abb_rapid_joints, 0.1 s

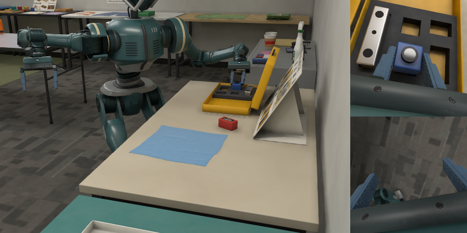R joints 85 126 -73 128 -86 78 20, 259 -514 158, 37 -9 -93, -28 -96 -1, 110. L joints -41 41 59 118 100 -82 120, 294 439 55, 55 -50 -67, -71 -70 -7, 43. Torso joints 306. Base. Camera 1891 -747 598, -83 43 -35, 46 89 -1
T_ROB_R: MoveAbsJ [85.5,125.5,-72.8,127.6,-86.3,77.8,19.7], vmax, fine, tool0;
T_ROB_R: g_MoveTo 110.0;
T_ROB_L: MoveAbsJ [-41.4,40.5,58.6,117.7,100.1,-81.6,120.0], vmax, fine, tool0;
T_ROB_L: g_MoveTo 43.0;
Set_torso [305.8];
Set_base [0.0,0.0,0.0];

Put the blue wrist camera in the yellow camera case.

T_ROB_L: MoveAbsJ [-40.1,40.2,56.9,113.7,103.1,-82.4,118.0], vmax, fine, tool0;
T_ROB_L: g_MoveTo 33.6;
